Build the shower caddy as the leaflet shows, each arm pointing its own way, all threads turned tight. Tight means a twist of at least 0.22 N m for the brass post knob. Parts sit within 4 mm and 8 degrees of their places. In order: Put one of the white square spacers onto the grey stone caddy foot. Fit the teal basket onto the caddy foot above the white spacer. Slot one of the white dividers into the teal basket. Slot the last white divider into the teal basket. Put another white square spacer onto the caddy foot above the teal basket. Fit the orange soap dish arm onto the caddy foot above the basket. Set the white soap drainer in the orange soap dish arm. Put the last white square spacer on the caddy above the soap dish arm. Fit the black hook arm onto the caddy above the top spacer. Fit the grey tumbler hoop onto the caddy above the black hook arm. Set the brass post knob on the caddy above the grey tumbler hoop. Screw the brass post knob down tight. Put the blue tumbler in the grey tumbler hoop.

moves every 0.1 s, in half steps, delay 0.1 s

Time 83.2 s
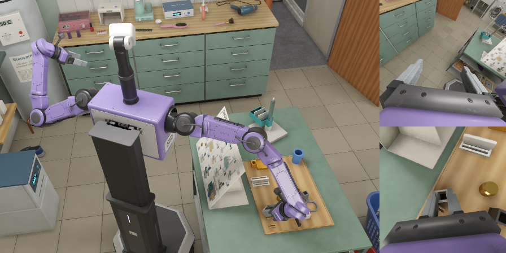C545 R579854464457578546573500568025e560757486 L353756633568562539556490418094e311787560

R500462500
R504434516
R509414543500502500500
R514412574
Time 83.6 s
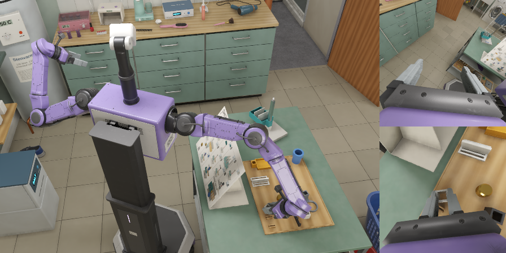C545 R580846466458578546573500568025e561750491 L353756633568562539556490418094e311787560

R518420599500504500500
R524430614501506502500
R526438622503506501500
R526442626503506501500
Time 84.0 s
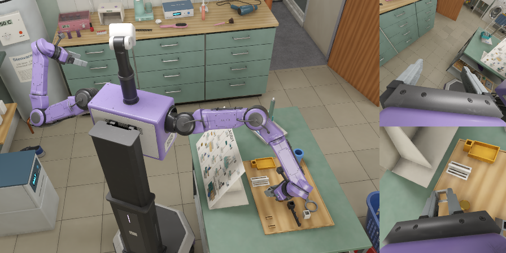C545 R583834483459578547575500566025e561737503 L353756633568562539556490418094e311787560

R527442628502506499500
R525442629500506500500
R527442628500506500500e475446560
R527444628501506502500e474452557
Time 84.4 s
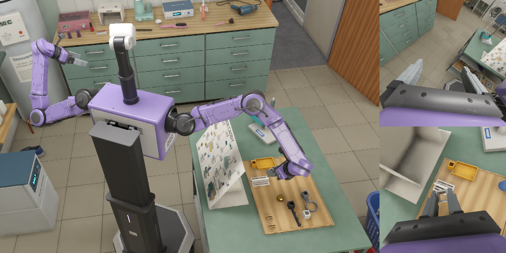C545 R588824504461578548577500563025e557726514 L353756633568562539556490418094e311787560

R527444628501506502500e473458552
R527444628501506502500e471460547
R527444628502506499500e471462543
R527444628502506499500e471468540
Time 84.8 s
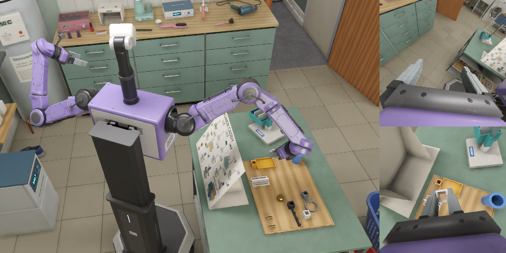C545 R592815525462578549579501561025e553719522 L353756633568562539556490418094e311788560

R527444628502506499500e473472539
R527444628500506500500e476478535
R527444628500506500500e478482534
R527444628500506500500e481486533
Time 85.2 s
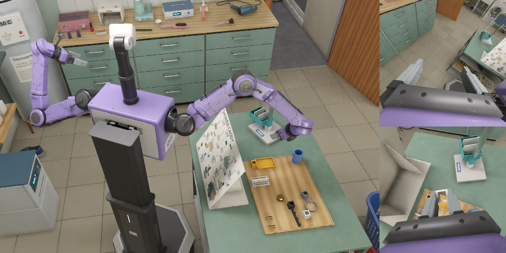C545 R597806546464578550581500558025e548715529 L353756633568562539556490418094e311788560

R526444626502506499500e484492533
R526444626502506499500e487498532
R526442626502508499500e490504532
R527444624e494510531
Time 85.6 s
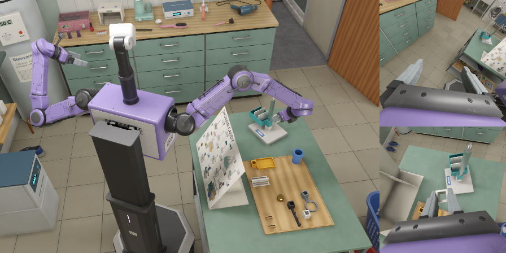C545 R601797567465578552583500555025e546715534 L353756633568562539556490418094e311788560

R526448618500506500500e500516530
R522456601502506499500e502518526
R518464581
R512476553
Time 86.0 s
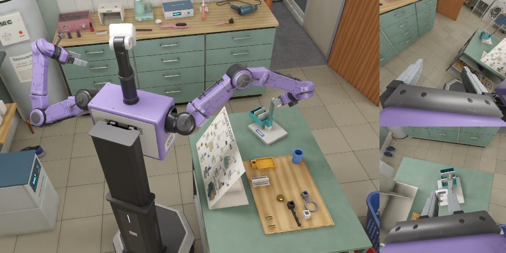C545 R605789585467578553585500553025e546717539 L353756633568562539556490418094e311788560

R506486528
hold
hold
hold
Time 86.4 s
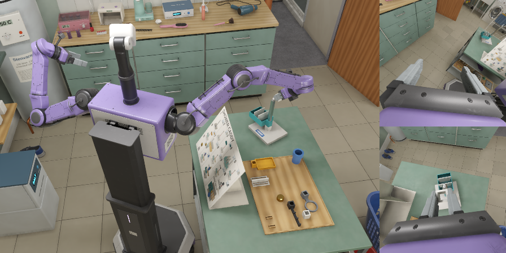C545 R606788588468578554585499552025e546718539 L353756633568562539556490418094e311788560

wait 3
R491500518
R486502537
R479510550498502501500
R480518547
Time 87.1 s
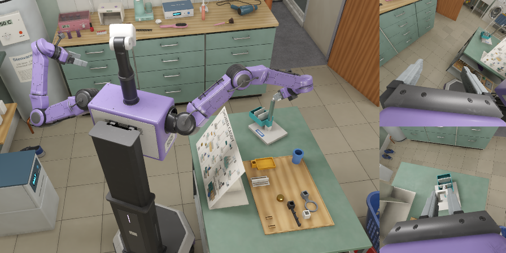C545 R604788592468578554585500552025e545718541 L353756633568562539556490418094e311788560

R486528533
R493534517
R500540504
R502542499
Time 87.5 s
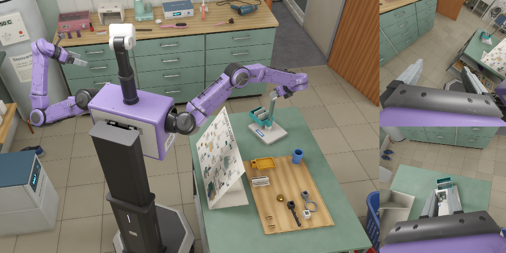C545 R602792597468578553586500552025e545720544 L353756633568562539556490418094e311788560

R502550499
R500560500e510528515
R500582500500500500500e514542518
R502602499e517554520
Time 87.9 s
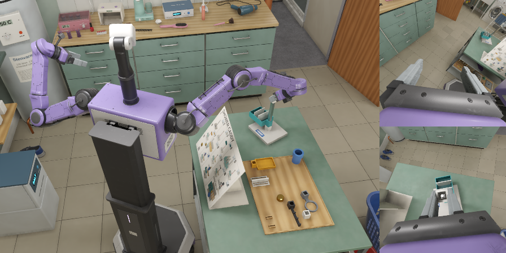C545 R602801597468578553586500552025e547725546 L352756633569562539556490418094e311788560

R502616499
R502618499
R500610500
R500598500
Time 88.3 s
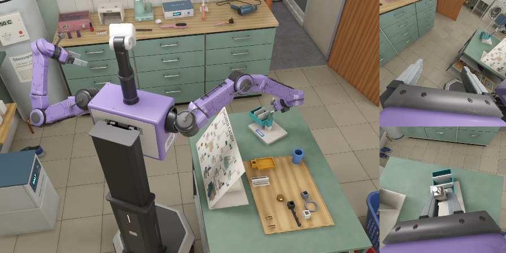C545 R602819597467578553585501552025e551736548 L353756633568562539556490418094e311788560

R502576499
R502554499
R502530499
hold
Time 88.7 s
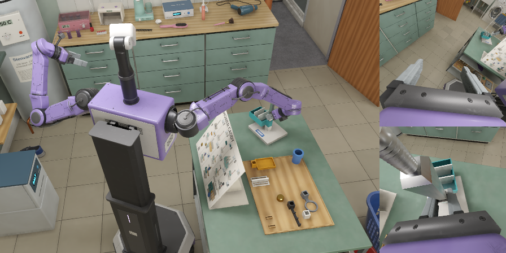C545 R602831597467578554585500552025e553743548 L353756633568562539556490418094e311788560

hold
hold
R500502500500500500540
R500502500500500500540
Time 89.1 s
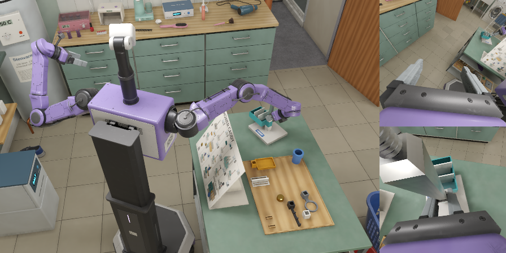C545 R602832597467578554586500552037e553743548 L353756633568562539556490418094e311788560

R500500500500500500540
R500498500500500500517
R500498500
hold
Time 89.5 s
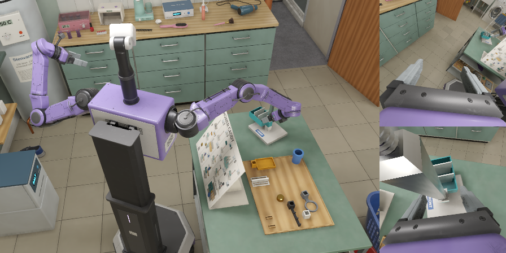C545 R602832597467578554586500552082e553743548 L353756633568562539556490418094e311788560

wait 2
R501496497
R509480486e498488496
R516458471e501476488
R527436452500498500500e501464477
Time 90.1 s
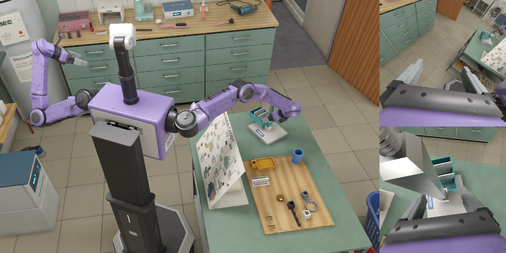C545 R603831596467578554586500552082e553742548 L353756633568562539556490418094e311787560

R528426438499496498500
R517442425494484497500
R500470419489472492500
R485498420486462491500
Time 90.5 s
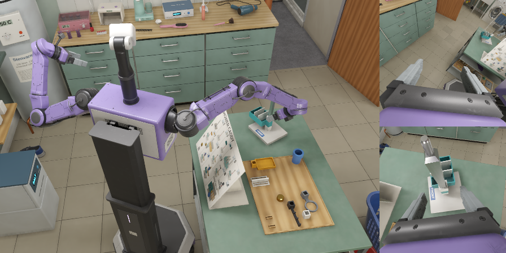C545 R606820586466579551583500555082e553735543 L353756633568562539556490418094e311788560

R476516424485458490500
R472526426486456487500
R472530429486456487500e484494525
R472532429487456484500
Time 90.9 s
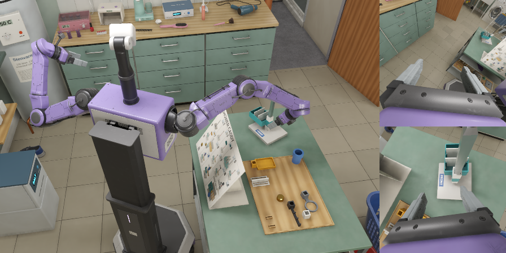C545 R603823573462585536568500573082e552733544 L353756633568562539556490418094e311788560

R471532432487456484500
R471534432489456483500
R473532431490456485500
R473532431492456484500
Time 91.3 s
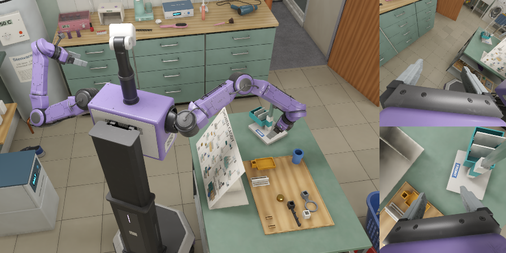C545 R598828562462590521548499588082e548732549 L353756633568562539556490418094e311788560

R473532431493456483500e474494532
R475532432492456481500
R473532433494456480500
R476530433494456480500
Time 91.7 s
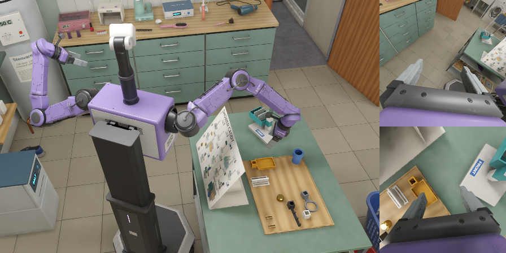C545 R594834551468594509525500597082e544731554 L353756633568562539556490418094e311788560

R474530434497456481500
R478528437498458483500
R478526441499460485500e483496516
R484522452500468487500
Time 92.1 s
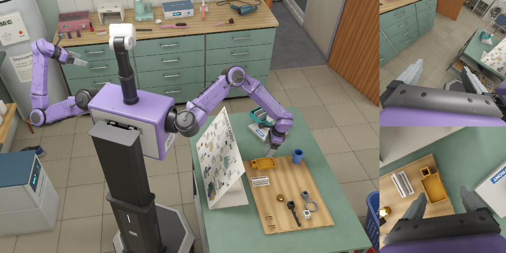C545 R590838540477597501501500600082e541730557 L353756633568562539556490418094e311788560

R487516466499476489500
R492508481
hold
hold
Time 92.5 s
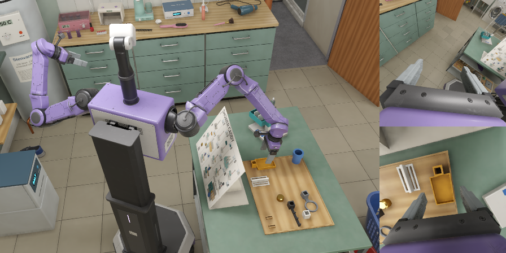C545 R588841535483598498487500599082e540729558 L353756633568562539556490418094e311788560

hold
R500500500500500500500
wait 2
R500522500
R500544500
R499564498502498499500
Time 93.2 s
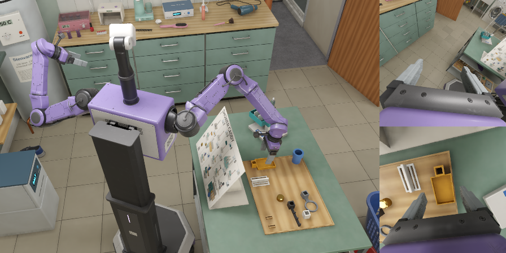C545 R588842534483598497487500599082e541731558 L353756633568562539556490418094e311788560

R502568499
R502558499
R500544500500500500500e513536502
hold
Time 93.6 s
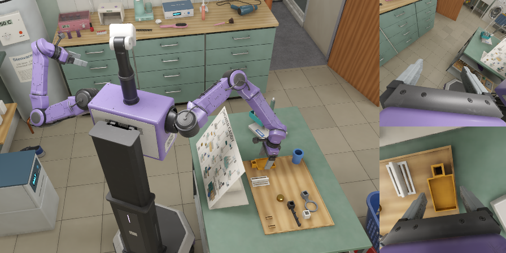C545 R588853534483599498486500599082e545737557 L353756633568562539556490418094e311788560

R500510500
hold
hold
hold
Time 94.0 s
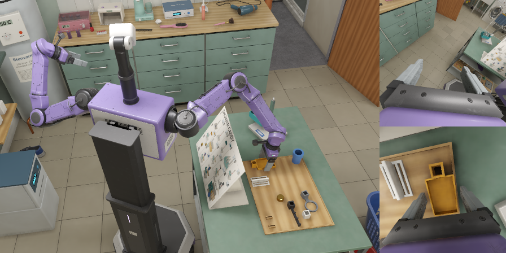C545 R588855534483599498486500599082e545739557 L353756633568562539556490418094e311787560

R500500500500500500460
R500500500500500500460
R500500500500500500460
R500500500500500500490
R500500500500500500490
R500500500500500500490
R500486500
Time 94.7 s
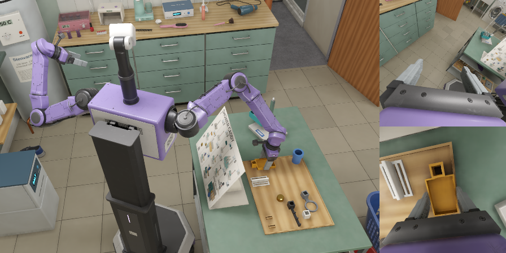C545 R588855534483599498486500599063e545739557 L353756633568562539556490418094e311787560

R499460503500502500500
R505430513500510500500
R510406531500522500500
R516396548500536500500e463444508
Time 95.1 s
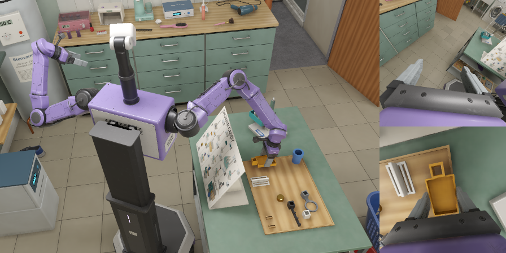C545 R589846536483599499491500600063e542732558 L353756633568562539556490418094e311787560

R521398561500544500500e462450509
R524406567500548500500e466460509
R525412568501548502500e471464504
R525416568501548502500
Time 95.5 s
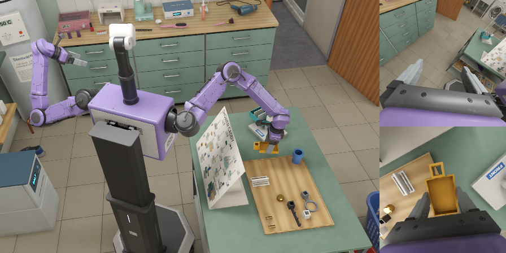C545 R592830547484599503517500599063e536725559 L353756633568562539556490418094e311788560

R524418567501550502500
R525416568500550500500
R525416568500550500500
R525416568500550500500
